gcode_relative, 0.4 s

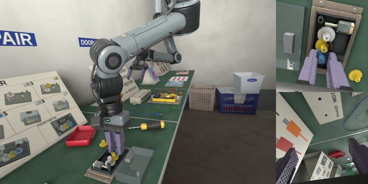R 291 49 160, 35 51 -79, -82 58 0, 94. L 377 635 37, 0 0 -100, 90 -44 0, 22. Base. Camera 309 1042 320, -3 -97 -25, -100 5 -7

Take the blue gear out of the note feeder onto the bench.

T2 G91 G1 X0.0 Y0.0 Z0.0 A0.0 B0.0 C0.0 S0.0
